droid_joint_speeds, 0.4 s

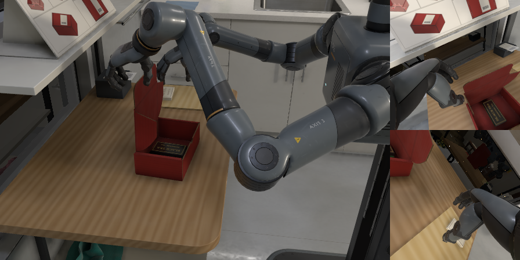R joints 18 52 -8 109 49 -75 4, 605 -345 897, 5 -11 -99, 94 34 1, 78, tips 16 -1 124, 28 94 125, 6 94 125, -17 94 121. L joints 56 42 -25 106 57 -88 53, 633 89 1081, -4 -34 -94, -99 11 0, 43, tips 17 -17 123, 26 -77 125, 6 -77 124, -15 -77 121. Torso joints 587. Base. Camera 372 998 1487, 10 -85 -51, -99 -12 1

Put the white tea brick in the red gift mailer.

[0.27, -0.05, -0.06, -0.66, -0.30, 0.12, 0.27, 0.19, 0.000, 0.000, 0.000, 0.000, 0.000, 0.000, 0.000, 0.000, 0.000, 0.000, 0.000, 0.000, 0.00, 0.00, 0.01, 0.01, 0.00, 0.00, 0.00, 0.55, 0.000, 0.000, 0.000, 0.000, 0.000, 0.000, 0.000, 0.000, 0.000, 0.000, 0.000, 0.000, 0.000, 0.000, 0.000, 0.000]
